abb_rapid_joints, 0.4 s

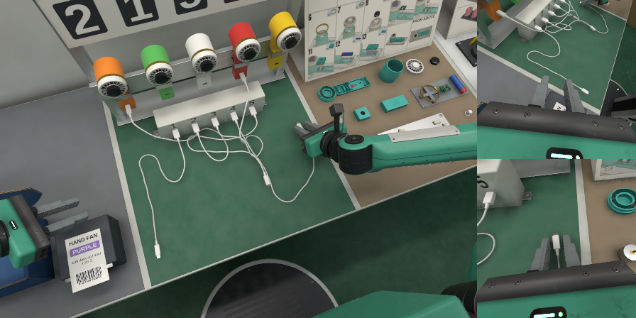R joints 82 62 -108 131 -162 60 86, 558 -243 17, 75 11 -65, 14 -99 0, 23. L joints 115 90 -111 122 -53 56 -49, 472 324 181, 26 -72 -64, -94 -34 1, 27. Torso joints 538. Base. Camera 253 84 766, 34 -15 -93, -34 -94 3
T_ROB_R: MoveAbsJ [82.5,62.4,-108.0,130.7,-161.5,59.7,85.7], vmax, fine, tool0;
T_ROB_R: g_MoveTo 22.8;
T_ROB_L: MoveAbsJ [114.6,90.0,-111.1,121.5,-52.9,55.7,-48.6], vmax, fine, tool0;
T_ROB_L: g_MoveTo 26.8;
Set_torso [537.5];
Set_base [0.0,0.0,0.0];

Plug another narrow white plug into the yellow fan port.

T_ROB_R: MoveAbsJ [82.6,62.4,-108.0,130.8,-161.2,59.8,85.5], vmax, fine, tool0;
T_ROB_R: g_MoveTo 0.0;
